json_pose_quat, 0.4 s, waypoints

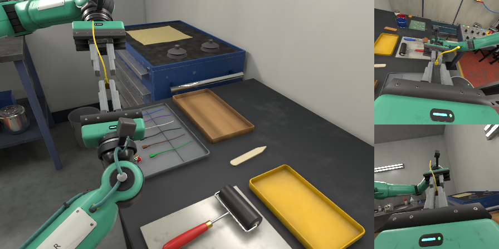R 492 303 248, -34 81 48, 91 41 -5, 9. L 476 343 271, 33 -81 -49, -91 -40 5, 20. Camera 695 -151 483, -6 82 -57, 100 9 2
{"right": {"position": [0.492, 0.303, 0.248], "rotation": [0.730, -0.292, -0.416, -0.456], "gripper": 0.009}, "left": {"position": [0.476, 0.343, 0.271], "rotation": [0.295, 0.730, -0.461, 0.409], "gripper": 0.020}}

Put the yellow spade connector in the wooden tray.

{"right": {"gripper": 0.000}, "left": {"position": [0.475, 0.341, 0.271]}}
